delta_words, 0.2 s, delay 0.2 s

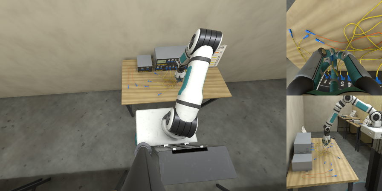R 392 860 574, 29 96 -3, -25 11 96, 24, tips 0 -11 148, 2 4 141, 14 20 147, -15 20 147, -5 7 144. Base. Camera 950, 0 91 41, 100 0 0

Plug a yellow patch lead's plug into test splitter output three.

R right 5 near 18 tipnear 8 ccw 25 tipright 9 close 15t500513493i495496498m500500500r501500501l506493498 B500500500
